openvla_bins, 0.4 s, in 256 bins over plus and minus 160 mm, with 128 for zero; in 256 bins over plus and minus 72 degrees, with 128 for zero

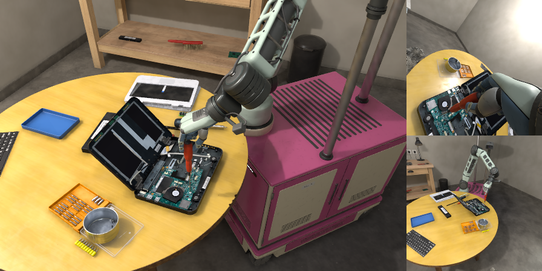R -30 30 847, -11 71 70, -99 -3 -12, 3, tips 14 33 104, 16 62 108, 5 34 54, -8 32 49, -18 32 45. Camera 1523, 0 -75 -66

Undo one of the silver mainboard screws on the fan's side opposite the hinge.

126 126 130 128 93 98 0 128 128 128 128 128 128 128 128 128 128 128 128 128 128 128
